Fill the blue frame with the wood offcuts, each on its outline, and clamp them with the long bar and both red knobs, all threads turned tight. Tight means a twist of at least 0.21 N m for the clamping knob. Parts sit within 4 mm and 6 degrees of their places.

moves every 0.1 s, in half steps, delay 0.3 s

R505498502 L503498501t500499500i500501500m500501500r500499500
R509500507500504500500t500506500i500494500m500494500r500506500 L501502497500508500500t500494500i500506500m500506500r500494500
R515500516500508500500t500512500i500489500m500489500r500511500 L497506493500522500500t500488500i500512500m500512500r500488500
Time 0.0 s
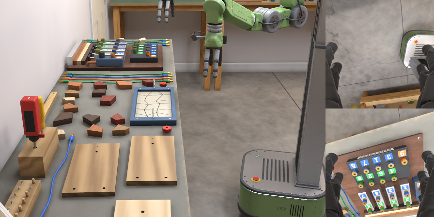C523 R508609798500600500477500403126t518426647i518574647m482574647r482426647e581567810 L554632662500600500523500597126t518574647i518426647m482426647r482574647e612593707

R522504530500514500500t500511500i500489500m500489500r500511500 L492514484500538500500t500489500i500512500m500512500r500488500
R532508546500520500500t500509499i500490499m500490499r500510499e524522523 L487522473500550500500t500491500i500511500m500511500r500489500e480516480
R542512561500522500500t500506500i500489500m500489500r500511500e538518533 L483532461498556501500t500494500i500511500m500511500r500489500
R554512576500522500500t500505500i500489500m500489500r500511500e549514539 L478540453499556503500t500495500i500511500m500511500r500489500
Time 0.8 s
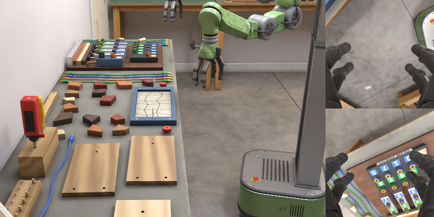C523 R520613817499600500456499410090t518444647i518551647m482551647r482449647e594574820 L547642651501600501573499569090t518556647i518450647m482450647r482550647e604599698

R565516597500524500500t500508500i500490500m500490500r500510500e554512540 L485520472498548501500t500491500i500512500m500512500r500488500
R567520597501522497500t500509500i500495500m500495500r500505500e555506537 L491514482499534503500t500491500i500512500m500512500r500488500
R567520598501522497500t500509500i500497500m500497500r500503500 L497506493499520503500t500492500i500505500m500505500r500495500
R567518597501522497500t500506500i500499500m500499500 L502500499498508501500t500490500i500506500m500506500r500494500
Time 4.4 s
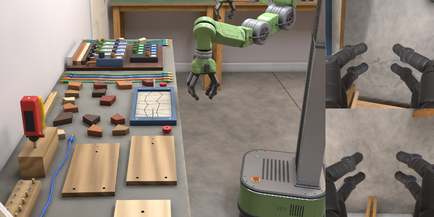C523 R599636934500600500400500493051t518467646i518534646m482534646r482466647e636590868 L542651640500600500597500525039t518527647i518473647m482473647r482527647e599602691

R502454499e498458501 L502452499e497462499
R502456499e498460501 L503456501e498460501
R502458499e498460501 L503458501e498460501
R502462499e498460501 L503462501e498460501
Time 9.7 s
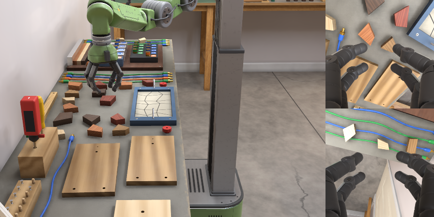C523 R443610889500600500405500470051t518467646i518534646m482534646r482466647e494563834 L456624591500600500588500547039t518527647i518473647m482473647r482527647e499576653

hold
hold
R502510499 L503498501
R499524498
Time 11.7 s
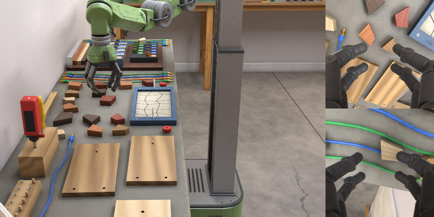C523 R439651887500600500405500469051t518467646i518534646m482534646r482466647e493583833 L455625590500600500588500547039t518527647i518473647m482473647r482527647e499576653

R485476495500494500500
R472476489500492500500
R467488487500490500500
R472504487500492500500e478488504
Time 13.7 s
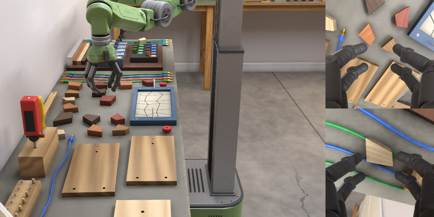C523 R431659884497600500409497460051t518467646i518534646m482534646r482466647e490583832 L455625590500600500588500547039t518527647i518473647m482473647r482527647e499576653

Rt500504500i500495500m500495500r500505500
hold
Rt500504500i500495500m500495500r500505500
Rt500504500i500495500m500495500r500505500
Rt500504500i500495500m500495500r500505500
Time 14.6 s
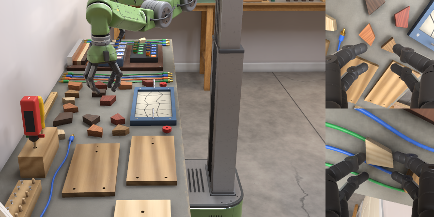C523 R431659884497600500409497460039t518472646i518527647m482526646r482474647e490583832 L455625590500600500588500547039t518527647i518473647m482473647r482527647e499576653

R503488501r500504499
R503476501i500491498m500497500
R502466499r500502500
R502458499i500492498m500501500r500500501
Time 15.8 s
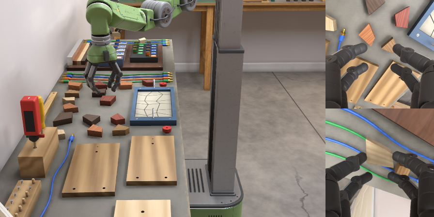C523 R432641872496600500421496439038t518473647i518527647m482522646r482478646e495582824 L455624591500600500588500547039t518527647i518473647m482473647r482527647e499576653

R509478383497442499500t500507498i500490497m500495498r500505498
R508490381497444499500i500491498m500498500r500502500
R507498382499444498500t500505499
R507500382500442500500t500496502i500506502m500508502r500492502
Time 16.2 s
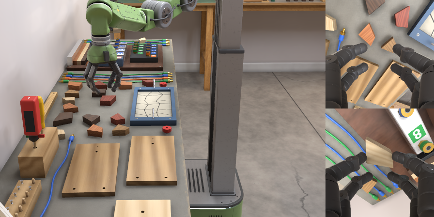C523 R433633847496600499453497412033t518475646i518524646m482518644r482482644e502583811 L455625590500600500588500547039t518527647i518473647m482473647r482527647e499576653

R508500379498442501500m500507502
R509502394498450501500
R506502442497472499500t500499500
hold
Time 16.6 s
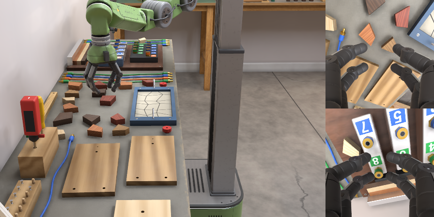C523 R434633821496600498494498400030t518476646i518523646m482522646r482478646e510583802 L455625590500600500588500547039t518527647i518473647m482473647r482527647e499576653

Re502480499
R501500504e502482499
R503500501
hold
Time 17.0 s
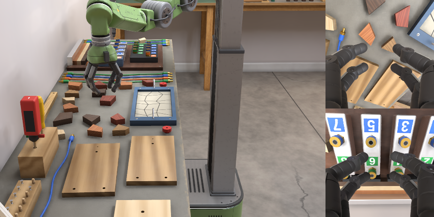C523 R435633814497600497506497400033t518475646i518525647m482524647r482475646e511583800 L455625590500600500588500547039t518527647i518473647m482473647r482527647e499576653

hold
hold
R502500512500486500500t500496500i500504500m500504500r500496500
R504502526500472500500 L501498504
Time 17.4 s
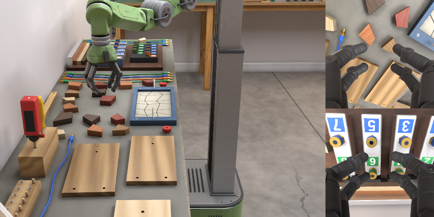C523 R435633814497600497506497400033t518475646i518525647m482524647r482475646e511581800 L455625590500600500588500547039t518527647i518473647m482473647r482527647e499575653

R506502543503460501500i500503500
R509500558503450501500
R512500577503446501500
R511502592503446501500
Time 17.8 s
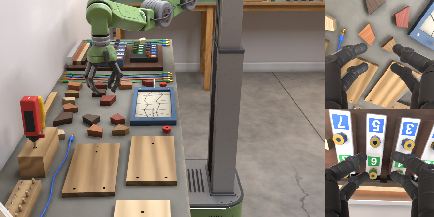C523 R435633817498600496520497402040t518472646i518528647m482527647r482472646e511580801 L455625590500600500588500547039t518527647i518473647m482473647r482527647e499575653

R511504603504444500500
R515506606504444499500
R514516599504444499500
R511528586504448500500
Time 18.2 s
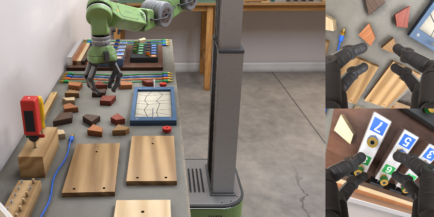C523 R437634837498600498561499421041t518471646i518528647m482528647r482471646e508577806 L455625590500600500588500547039t518527647i518473647m482473647r482527647e499575653

R509542558504458500500
R504548528503472501500
R504540509502486499500
R501524502
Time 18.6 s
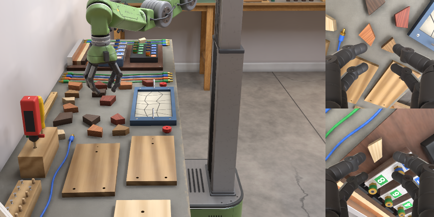C523 R439638854500600499584500446041t518471646i518528647m482528647r482471646e504577813 L455625591500600500588500547039t518527647i518473647m482473647r482527647e499575653

R502510499
hold
R503500501501500502500
hold
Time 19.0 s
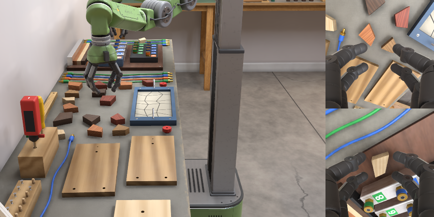C523 R440646856501600499589499454041t518471646i518528647m482528647r482471646e503579814 L455625590500600500588500547039t518527647i518473647m482473647r482527647e499575653

hold
R502512499
R501526497
R500534500e494506502
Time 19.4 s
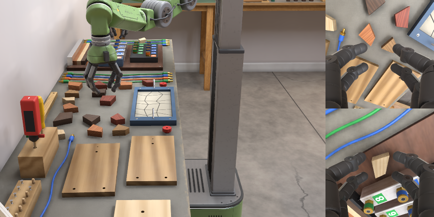C523 R440646856500600500589500454041t518471646i518528647m482528647r482471646e504579813 L455625590500600500588500547039t518527647i518473647m482473647r482527647e499575653

R501536502
R501530502
R504522500
R503510501
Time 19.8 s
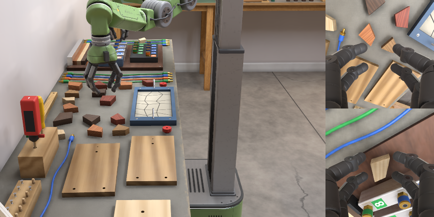C523 R439652856500600500589500454041t518471646i518528647m482528647r482471646e503581814 L455625590500600500588500547039t518527647i518473647m482473647r482527647e499575653

hold
hold
Rt500503500i500497500m500497500r500502500
Rt500505500i500495500m500494500r500504500
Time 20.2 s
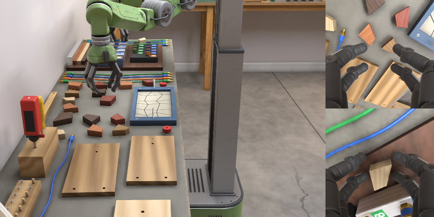C523 R440656856500600500589500454041t518471646i518528647m482528647r482471646e503582814 L455625590500600500588500547039t518527647i518473647m482473647r482527647e499575653

Ri500495500r500504500
Rt500505500i500495500m500494500r500504500
Rt500505500i500495500r500504500
Rr500504500
Rt500501500i500498499m500498499r500501500
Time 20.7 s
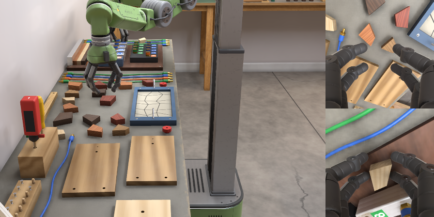C523 R439656856500600500589500454031t518477646i518523647m482522647r482475646e503582814 L455625590500600500588500547039t518527647i518473647m482473647r482527647e499575653

Rt500502499i500494498m500492498r500506499
R503498501t500504499i500493498m500490497r500508498
R503492501t500505498i500493498m500489497r500509497
R501482502
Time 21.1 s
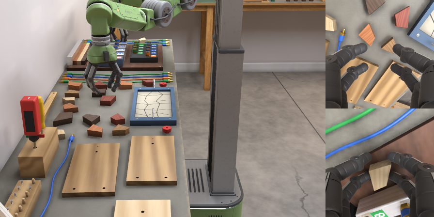C523 R439656856500600500589500454023t518480646i518520646m482521647r482476647e503582814 L455625590500600500588500547039t518527647i518473647m482473647r482527647e499575653

R503472501t500497501i500505502m500499500r500504500
R503462501m500499500r500505500
R503450501i500506502m500499500r500506500
R500444500r500507500
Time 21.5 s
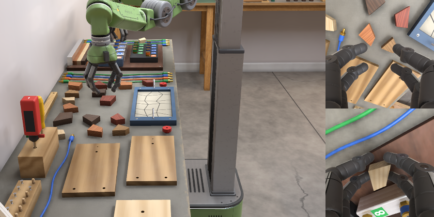C523 R439652856500600500589500454013t518484645i518513645m482520647r482477646e504581813 L455625590500600500588500547039t518527647i518473647m482473647r482527647e499575653

R501444497
R498444490499498498500m500496499r500506499
R488448457499488498500r500506498
R478456419500476500500m500495498
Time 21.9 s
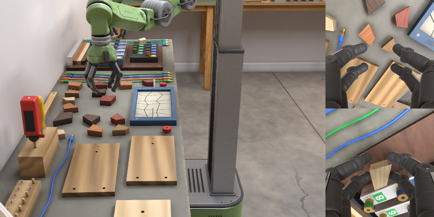C523 R439641856499600500589501454022t518481646i518519647m482522648r482479648e504577813 L455625590500600500588500547039t518527647i518473647m482473647r482527647e499575653

R472472393500464500500m500494498r500506497e504510464 Le500498500
R471490385500458500500r500506497e498516467
R470498383497454499500m500493498e495508470
R470500383497452499500m500492497r500507498
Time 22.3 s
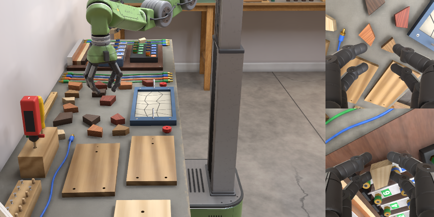C523 R436632844500600501594501465022t518481646i518519647m482523647r482479648e505575808 L455625591500600500588500547039t518527647i518473647m482473647r482527647e499575653

R475500383498452501500
R481500383498452501500m500491497
R496500384498454501500
R515500383498454501500m500491498r500508498
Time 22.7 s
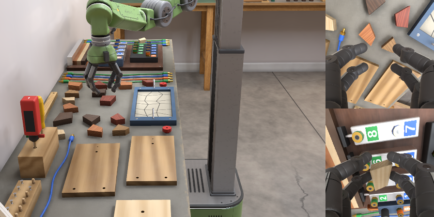C523 R428632814500600501600500504022t518481646i518519647m482522647r482479647e504576801 L455625590500600500588500547039t518527647i518473647m482473647r482527647e499575653

R542498392498452501500m500490498
R567500402498452501500
R582500411497454499500r500509497
R590500417497454499500m500490497
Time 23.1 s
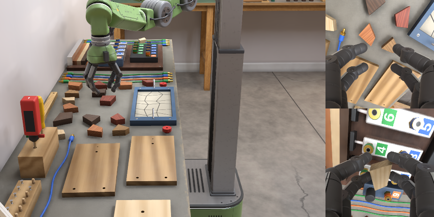C523 R430632792500600501594500534022t518481646i518519647m482522647r482479647e508577795 L455625590500600500588500547039t518527647i518473647m482473647r482527647e499575653

R591500418497452499500m500489497r500510497
R589500419497452499500
R589500419497454499500r500510497
R591502418499454498500m500488496
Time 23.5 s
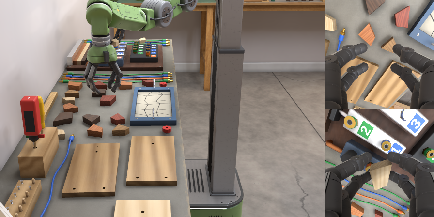C523 R447631772499600501576500565022t518481646i518519647m482521647r482479647e523577794 L455625590500600500588500547039t518527647i518473647m482473647r482527647e499575653

R591504418499452498500r500511497
R591506418497452499500
R585516425497454497500m500488496
R577524432499454496500r500512496
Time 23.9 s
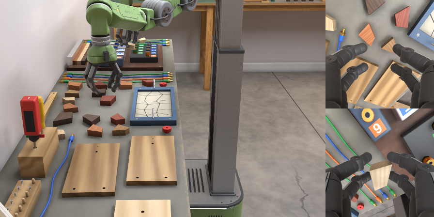C523 R466632754499600501549499587022t518481646i518519647m482521647r482479647e530576797 L455625590500600500588500547039t518527647i518473647m482473647r482527647e499575653

R560528445499452498500m500487496
R546526457497454499500
R532520473497466499500r500513496
R520512484497476499500
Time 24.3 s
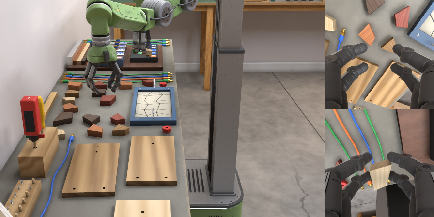C523 R484636736499600501510499599022t518481646i518519647m482521647r482479647e530578798 L455625590500600500588500547039t518527647i518473647m482473647r482527647e499575653

R511506494
R504502500m500486495r500514496
hold
R501500502500500500500
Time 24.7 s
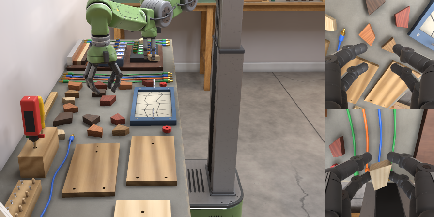C523 R489639732500600500491500600022t518481646i518519647m482521647r482479647e530579797 L455625590500600500588500547039t518527647i518473647m482473647r482527647e499575653

R503498501m500485495
Rr500515495e499552498
hold
B500501500
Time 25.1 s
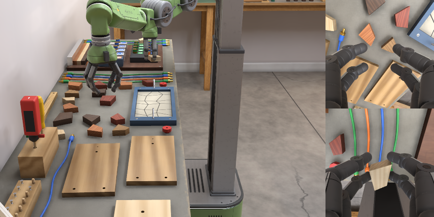C523 R489640732500600500491500600022t518481646i518519647m482521647r482479647e530579797 L455625590500600500588500547039t518527647i518473647m482473647r482527647e499575653

Rr500516495 B500503500
B500504500
Rm500484495 B500506500
Rr500516495 B500507500
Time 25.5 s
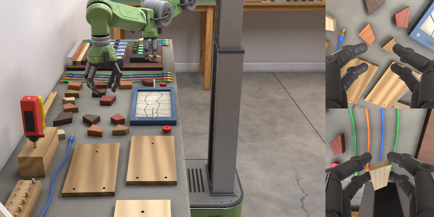C523 R489639732500600500491500600022t518481646i518519647m482521647r482479647e530579797 L455625590500600500588500547039t518527647i518473647m482473647r482527647e499575652

Rr500517494 B500508500
B500509501
B500510501
Rm500483494r500517494 B501510500
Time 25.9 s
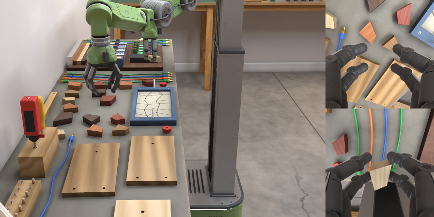C523 R489639729500600500491500600022t518481646i518519647m482521647r482479647e530579794 L455625587500600500588500547039t518527647i518473647m482473647r482527647e499575649

B501510500
Rr500518494 B500510500
Rm500482494 B500510500
B500509500
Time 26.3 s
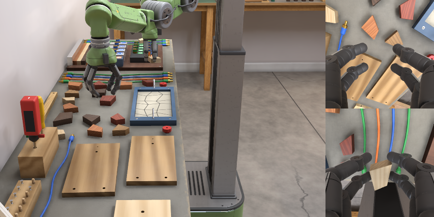C523 R489639724500600500491500600022t518481646i518519647m482521647r482479647e529579790 L455625582500600500588500547039t518527647i518473647m482473647r482527647e498575645

B500508501
B500507501
R501500504r500519493 B500506500
Rm500481493 B500505500
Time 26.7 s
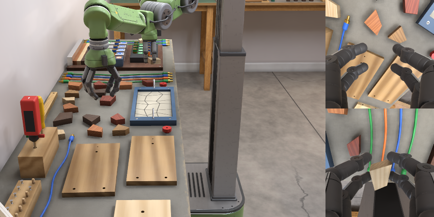C523 R489639720500600500491500600022t518481646i518519647m482521647r482479647e530579786 L455625579500600500588500547039t518527647i518473647m482473647r482527647e499575641

hold
B500501500
B500501500
B500502500
